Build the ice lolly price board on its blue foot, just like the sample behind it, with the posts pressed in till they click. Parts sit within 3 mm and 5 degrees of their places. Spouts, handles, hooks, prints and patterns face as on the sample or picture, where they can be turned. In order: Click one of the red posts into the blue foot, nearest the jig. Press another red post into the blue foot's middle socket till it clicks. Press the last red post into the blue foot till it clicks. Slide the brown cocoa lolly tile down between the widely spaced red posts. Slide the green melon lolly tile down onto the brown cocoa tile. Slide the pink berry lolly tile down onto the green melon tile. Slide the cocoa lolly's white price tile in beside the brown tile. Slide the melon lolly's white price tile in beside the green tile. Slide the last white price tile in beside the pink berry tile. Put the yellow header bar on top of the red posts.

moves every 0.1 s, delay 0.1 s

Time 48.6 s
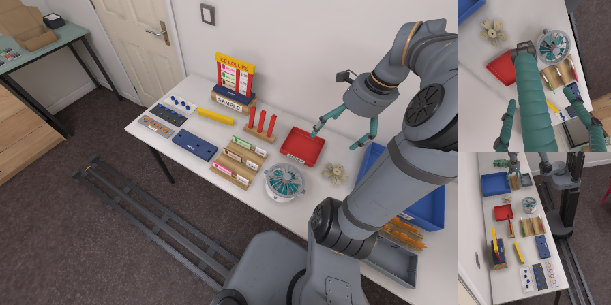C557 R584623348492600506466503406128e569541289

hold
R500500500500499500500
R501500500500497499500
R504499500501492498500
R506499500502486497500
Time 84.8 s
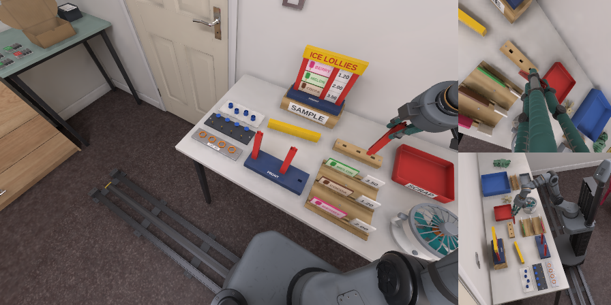C557 R623614343523590537548456576025e591540257

R449501483
R450501483
R449502484
R449502484e502500492
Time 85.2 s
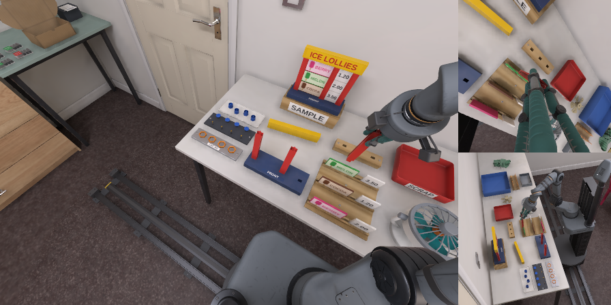C557 R601614336523590537548457576025e587539249

R450501484
R450501483
R449502484
R451505485
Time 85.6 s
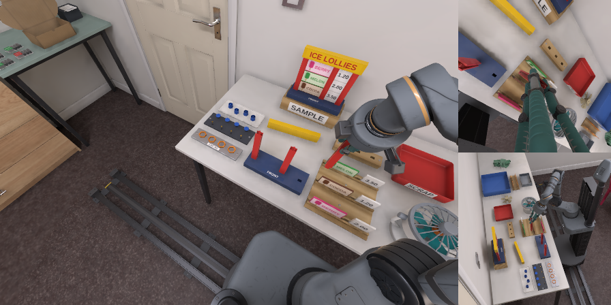C557 R580614329523590537548457577025e589539249

R461515487e491500511
R473524491
R485524494
R494518499
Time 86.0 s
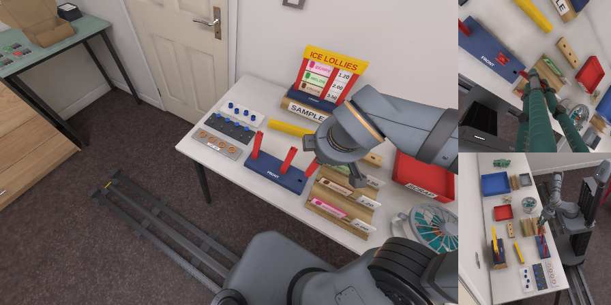C557 R565622324523590536548457577025e585539254

R499510500
hold
hold
hold
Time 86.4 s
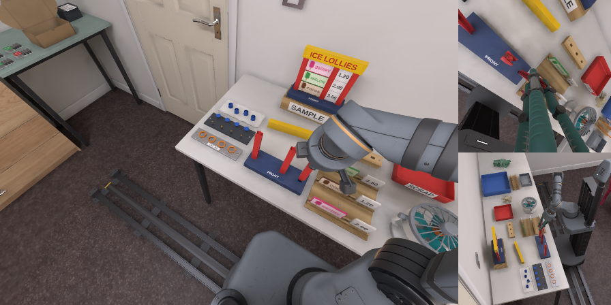C557 R565624323522591536548458577025e585539254

hold
R500501500
R500502500
R499503500
R499504500
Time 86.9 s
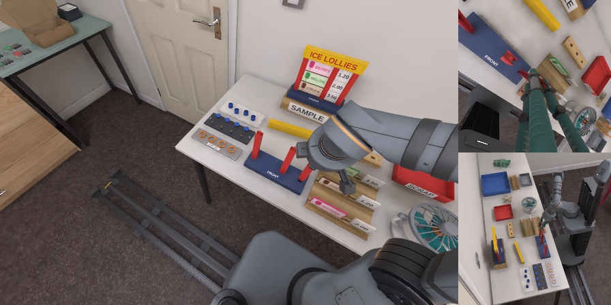C557 R564625323522591536548458577025e584539254

R500504500
R500505500499500501500
R500506500
R500506500500500500500
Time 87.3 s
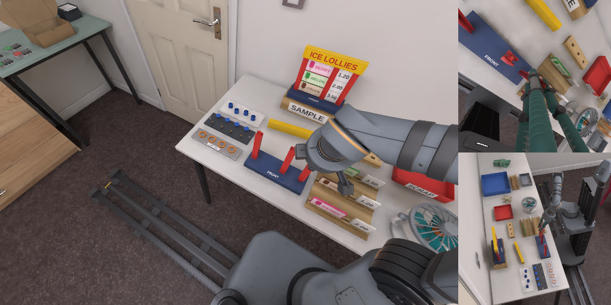C557 R564627323522591535548459577025e584539255

R500506500
R500505500
R500505500
R500506500
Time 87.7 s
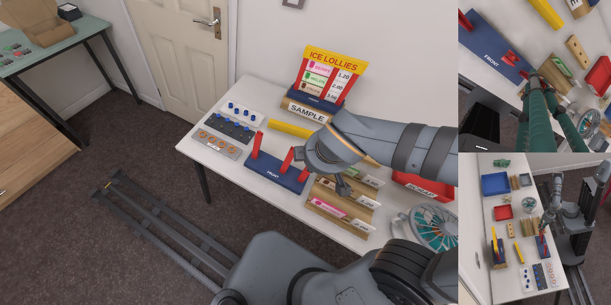C557 R564630323522591535548459577025e583539256

R500506500
R500505500
R500500500
hold
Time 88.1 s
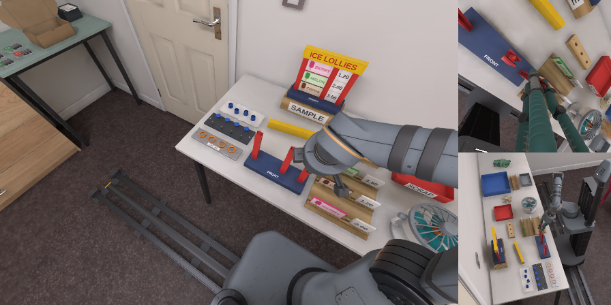C557 R564631324522591536548458577025e583539256

hold
hold
hold
hold
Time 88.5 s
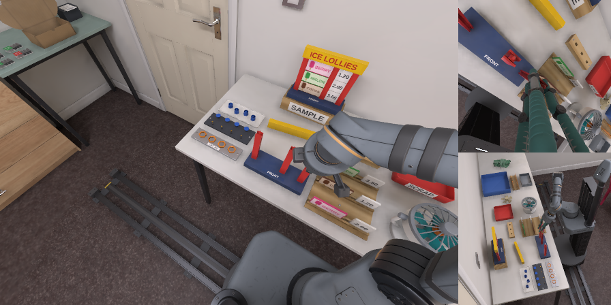C557 R564630323522591535548458577025e583539256

R501504500
R501507501
R501510501
R501512502
R501512502
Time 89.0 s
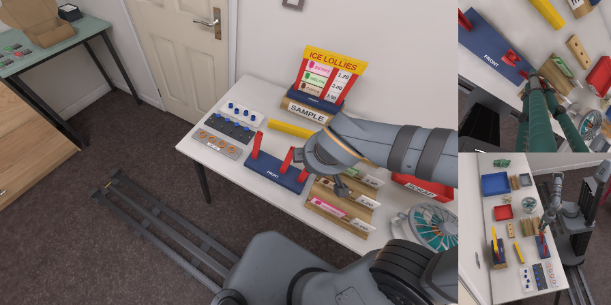C557 R565631324522591536548458577025e583539257

R501511501
R500506501
R500501500
R499499499
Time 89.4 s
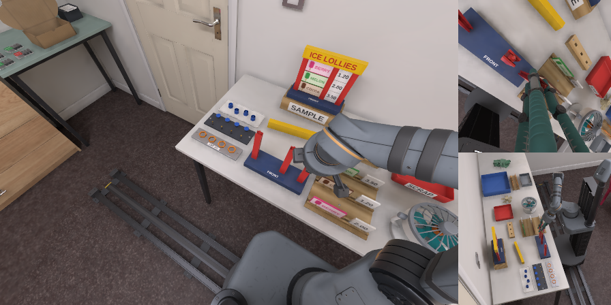C557 R564631324522591536548458577025e583539256

R499498499
hold
hold
R500500499
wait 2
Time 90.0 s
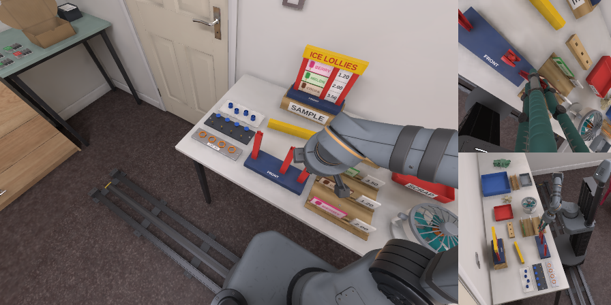C557 R565631323522591535548459577025e583539256

hold
R500500500500500500500
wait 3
R500500500500500500511
hold
hold
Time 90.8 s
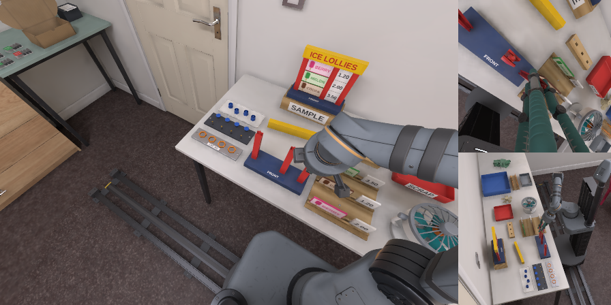C557 R565631323522591535548459577027e583539256

hold
R500498500
R500492500
R499484500
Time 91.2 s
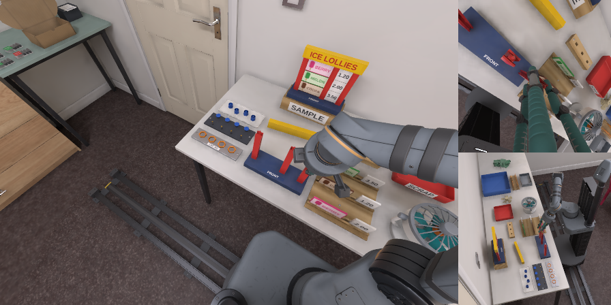C557 R565629323522591535548459577036e584539255

R499472499
R502464499500504501500
R513467497502515506500
R524480496504526510494
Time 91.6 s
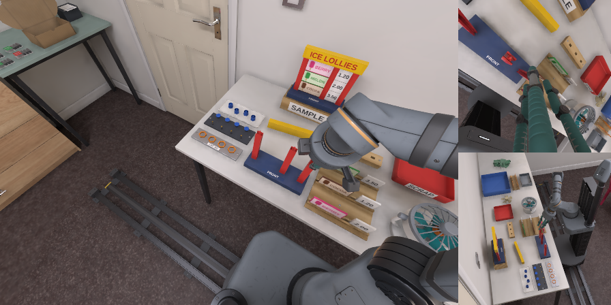C557 R566616323521592534556460572036e587539251

R532505494504531512500
R535529493504532513500
R536539492504532512500
R536538492504531512500
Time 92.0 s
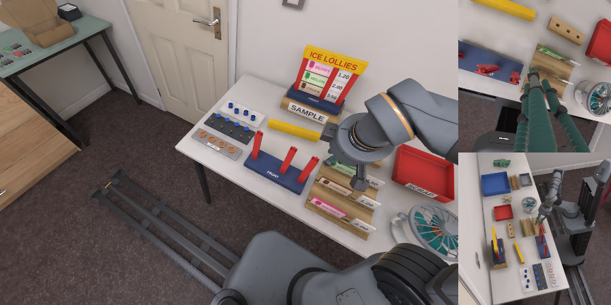C557 R579622321519593531586469540030e589539246

R533536493504529511500
R528531494503526509500
R519522495502518506500
R512513497502511503500
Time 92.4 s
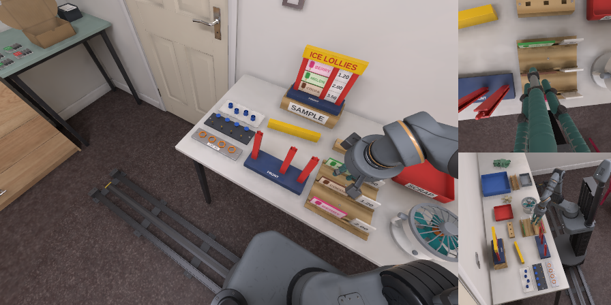C557 R593638318517595527599483499030e589539247

R506505498501505501500
hold
hold
hold
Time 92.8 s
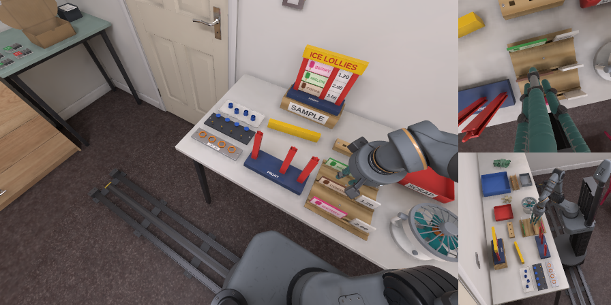C557 R594639317517595527599484494030e590539247

hold
R499506500496500503500
R499513500490500506500
R500520500485500509500
R499524499483500511500
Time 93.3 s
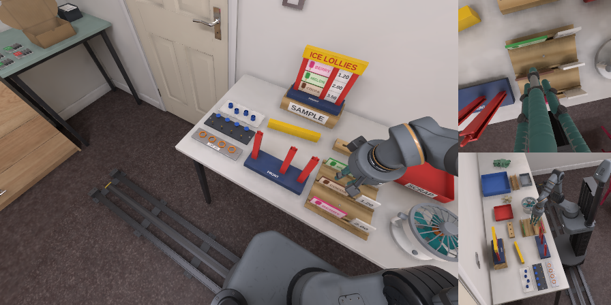C557 R594642317512598518599489495030e590541256

R499525499487500509500
R499523500492500505500
R500518499496500502500
R500514499499500501479
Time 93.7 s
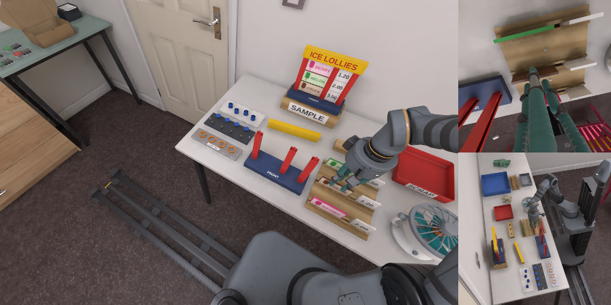C557 R594653317500600500600500496030e592544270

R500508500
hold
R500500500
hold
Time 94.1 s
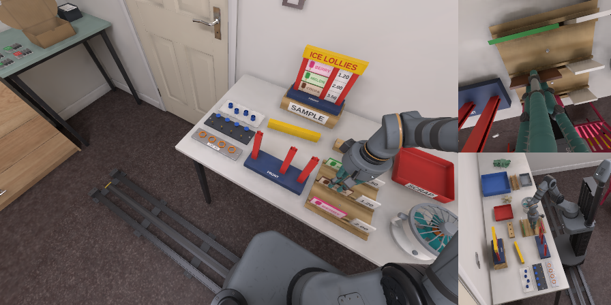C557 R594656317500600500600500496013e592545271

R500500500500500500496
hold
R500500500500500500496
hold
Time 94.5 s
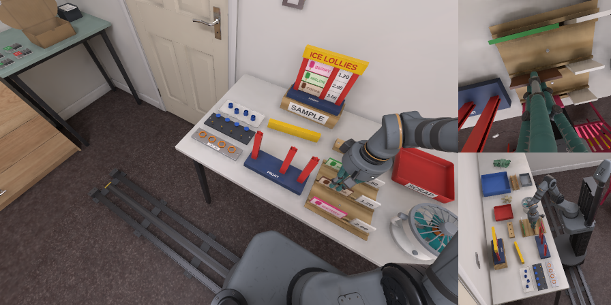C557 R594656317500600500600500496012e592545271

hold
R500494500
R500486500
R500474500
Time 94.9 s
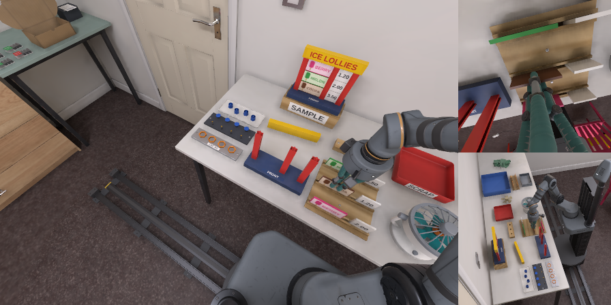C557 R594653317500600500600500496011e592544269

R498463501
R495455502
R490451504
R484451506
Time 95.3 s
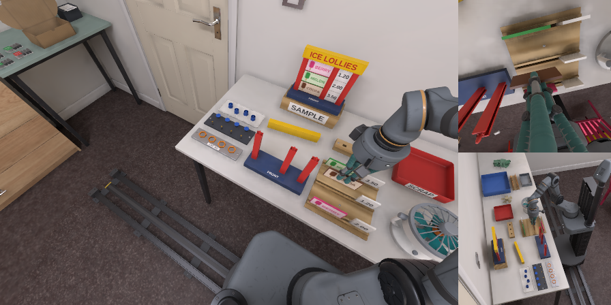C557 R591632318500600501600500496011e590541261

R478453509
R471458512
R465464514
R460471517
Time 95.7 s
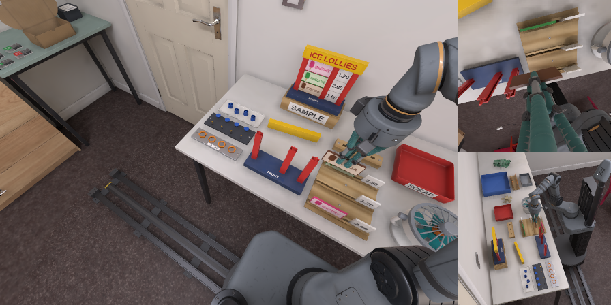C557 R580616322500600500600500497011e586540263

R455478519
R452486520500500500500
R451491520
R450496520
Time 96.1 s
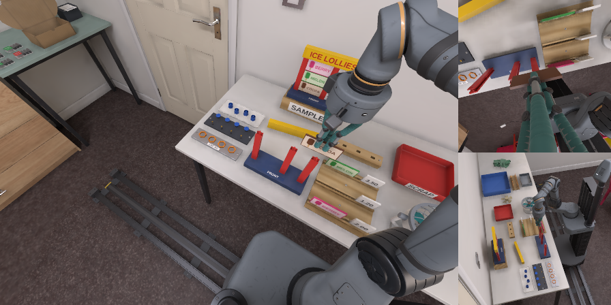C557 R560609330500600500600500496011e578541274

R451499520
R455500518
R461500515e479509523
R472500511
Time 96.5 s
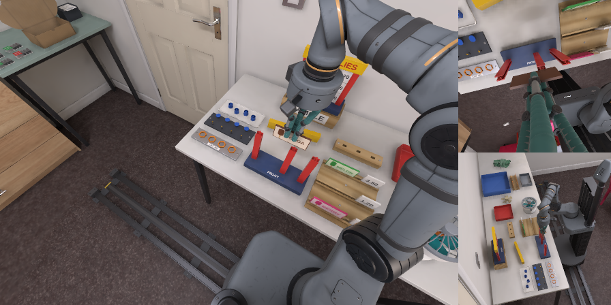C557 R541609338501600500600499496011e568544286

R483500507
hold
R498500501
hold
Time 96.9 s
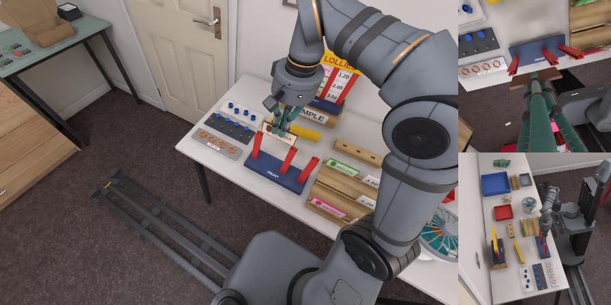C557 R536609340500600500600500497011e565545289

hold
R501504502
R501509503
R501512502500499499500
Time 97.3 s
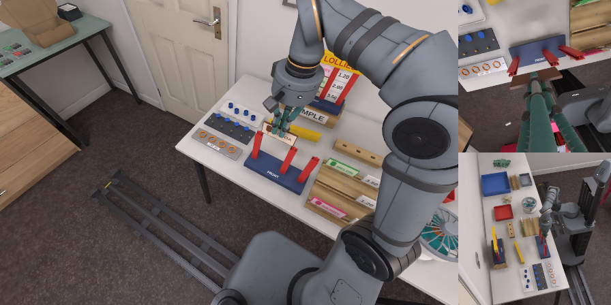C557 R537611340500600500600500497011e565545289

R501514501
R500517500500500500500
R500520500
R500527500
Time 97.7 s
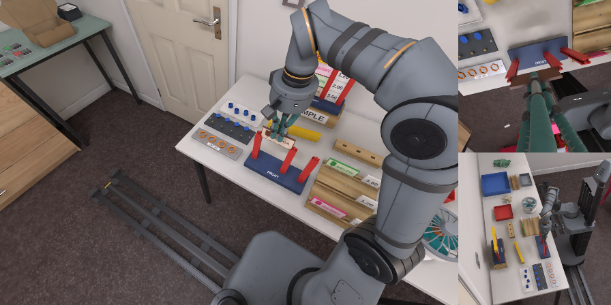C557 R537618340501600500600499497011e565546289

R500534500
R500539500
R500541500
R500541500
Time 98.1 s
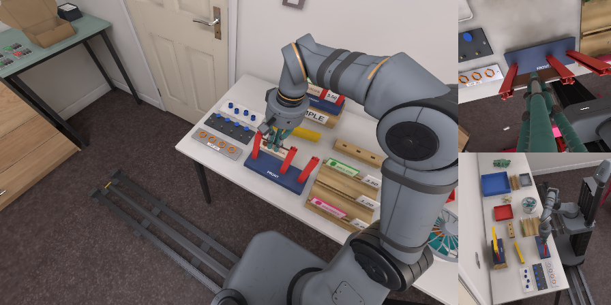C557 R537636340501600500600499497011e565549291

R500539500
R500532500
R500523500
R500515500
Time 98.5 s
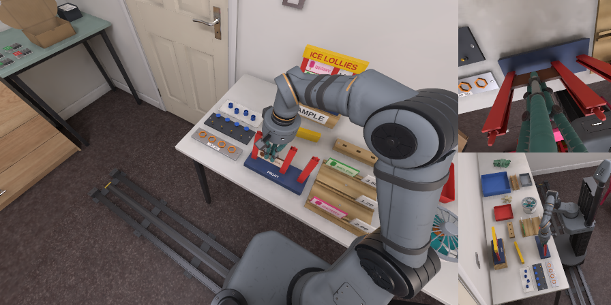C557 R537649341501600500600499497011e564552293

R501510500
R500504500
R500501500
hold
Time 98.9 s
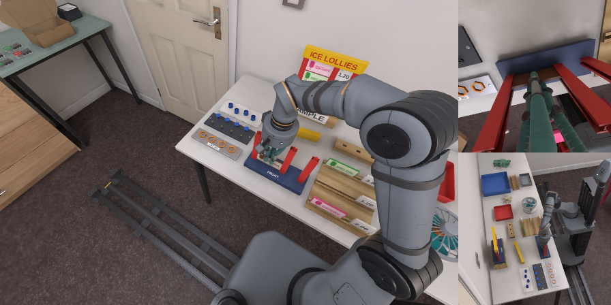C557 R537651341500600500600500497011e563553294

hold
R500500500500500500510
R500500500500500500507
hold
hold
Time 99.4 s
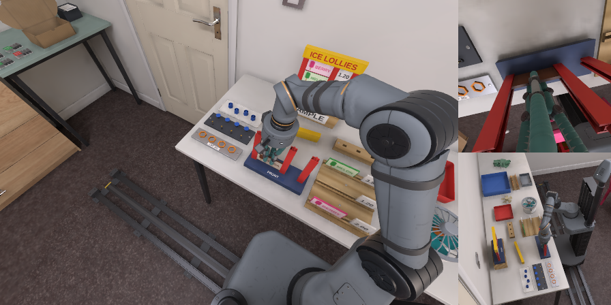C557 R537651341500600500600500497019e563553294

R500496500
R500490500
R500478500
R500464500
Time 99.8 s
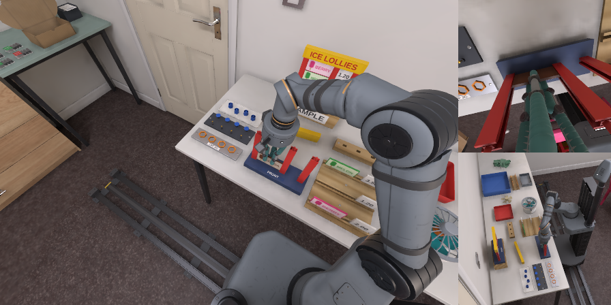C557 R537646341500600500600500497018e564551292

R500453499
R500447500
R501444500500500499500
R503444500501500498500
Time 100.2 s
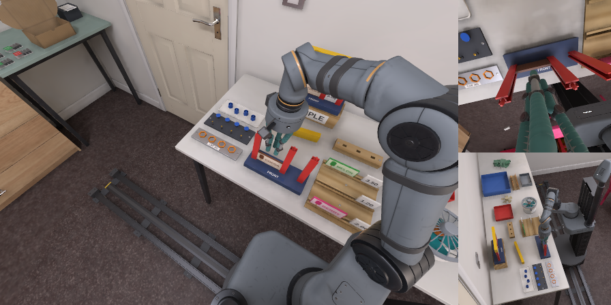C557 R537627341500600501600500497019e566546289

R515456499503500497511
R536476498505500496500
R552494497506500495500
R556508496506500495500
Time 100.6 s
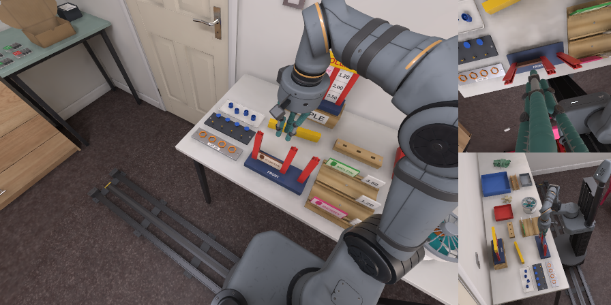C557 R547612340504600507600496497026e572542281

R554517497507500495500
R552523497507500495500
R551526497507500496500
R551527497507500496500
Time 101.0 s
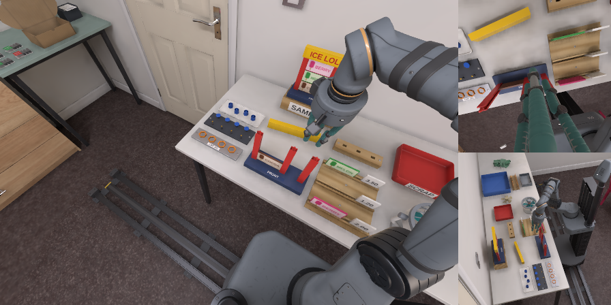C557 R570620339511598517599490496029e582541269

R550527497507500495500
R549526497508500495500
R548525497508500496500
R545523497507500496500
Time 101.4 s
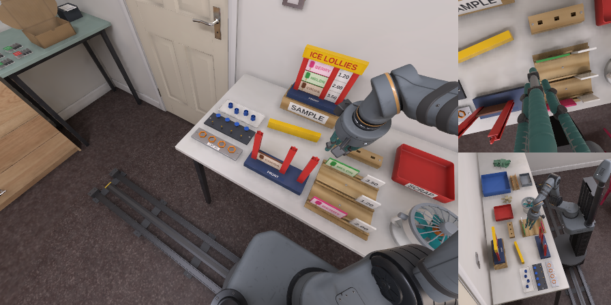C557 R592632338517595527599484495029e588541262

R536519498505500496500e510506494
R525513500503500497500e507504497
R513506499502500499500e504503499
R504502501e501500499
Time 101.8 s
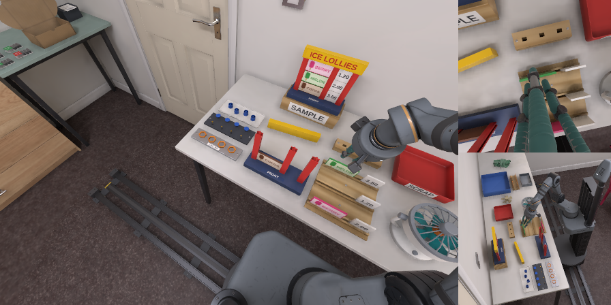C557 R606639337521592534598480494030e591542261

hold
hold
hold
R501505500496501502500
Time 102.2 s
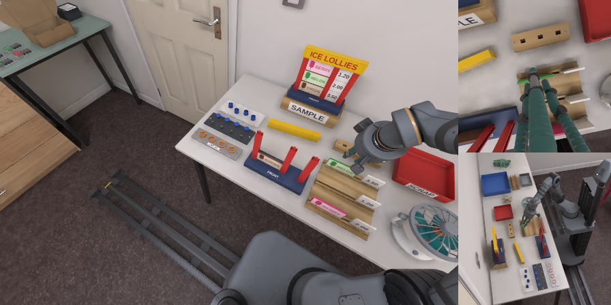C557 R606639337521592534598480493029e591542260

R500510500491501505500
R499515500487500508500
R499517499484500510500
R499518498483500511500
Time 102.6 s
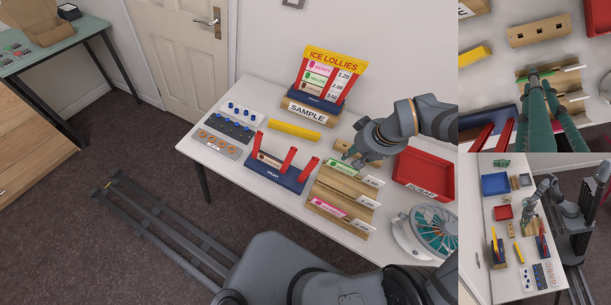C557 R606644337513597520599488495030e593545272

R499518499484500511500
R499518499489500507500
R499518500
R499515499500500500500
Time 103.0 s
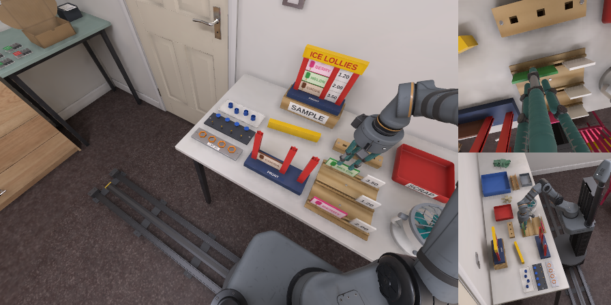C557 R606651336500600500600500496030e596551284

R500511499500500500479
R501506500
hold
R500500500
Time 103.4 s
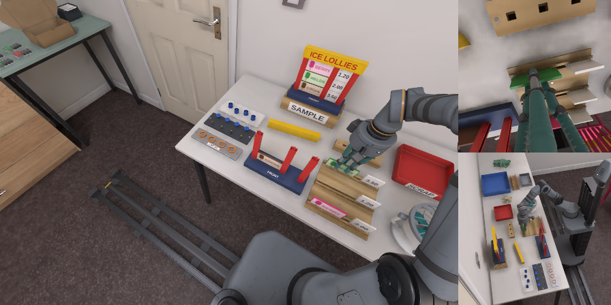C557 R606656336500600500600500496018e597552286

R500500500
hold
hold
R500500500500500500496
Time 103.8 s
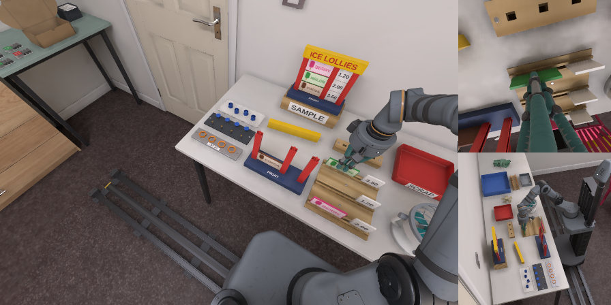C557 R606656336500600500600500496012e597552286

hold
hold
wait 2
R500493500
R500484500
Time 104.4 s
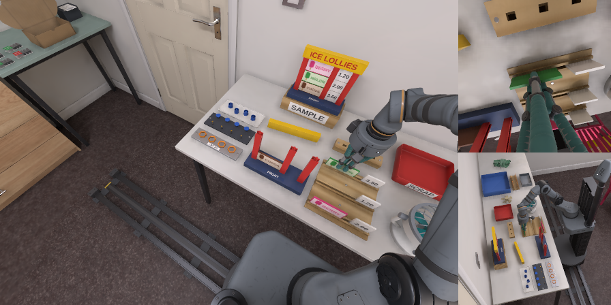C557 R606655336500600500600500496011e597552285

R499470500
R497458500
R493450500
R488447501
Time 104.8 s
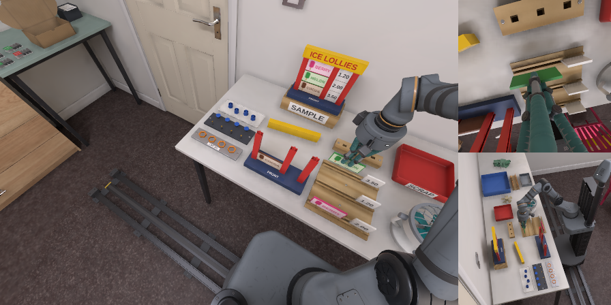C557 R604638336500600501600500496011e595547280

R480449502
R472452502
R462458502
R456466503
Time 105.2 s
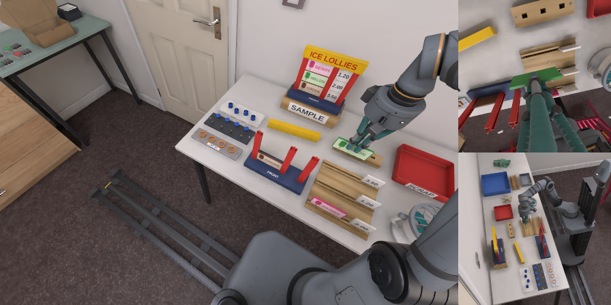C557 R595619337500600501600500496011e588543277

R450474504
R446482504
R444490503500500500500
R444494503
